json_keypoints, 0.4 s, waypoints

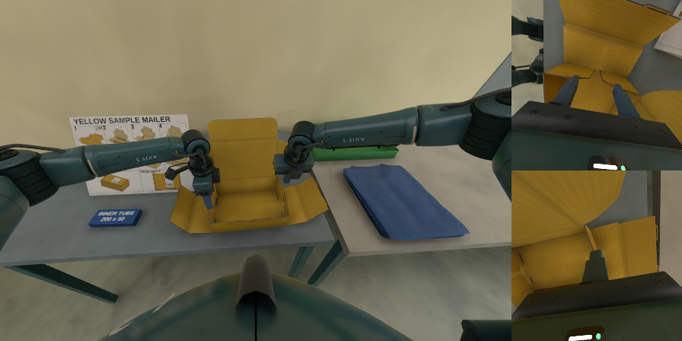R 526 -107 118, 25 4 -97, 11 -99 -1, 0. L 471 153 89, -1 0 -100, 99 13 -1, 63. Base. Head 0 43. Camera 112 1 544, 73 0 -68, 0 -100 0
{"right": {"points": [495.3, -111.0, 234.3, 524.4, -96.7, 118.3, 526.7, -116.5, 118.1]}, "left": {"points": [473.1, 153.6, 208.7, 512.3, 158.6, 88.1, 430.3, 148.1, 89.3]}, "base": [0.0, 0.0, 0.000], "head": [0.001, 0.749]}

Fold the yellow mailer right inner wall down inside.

{"right": {"points": [496.1, -207.3, 262.0, 522.1, -163.1, 151.3, 527.2, -207.2, 144.0]}, "left": {"points": [472.7, 153.2, 207.1, 511.6, 158.3, 86.5, 430.0, 147.8, 87.8]}}
